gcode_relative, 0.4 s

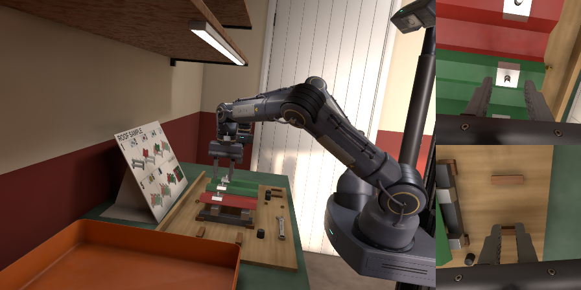R 518 -238 133, 0 0 -100, 6 -100 0, 18. L 554 2 123, 0 0 -100, 100 5 0, 41. Base. Camera 428 1059 439, 14 -97 -19, -98 -16 9

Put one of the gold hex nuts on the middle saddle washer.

T1 G91 G1 X-69.6 Y62.2 Z-7.5 A-0.1 B-0.1 C-15.7 S27.0
T2 G91 G1 X43.6 Y-3.5 Z9.8 A0.0 B0.0 C29.4 S29.7
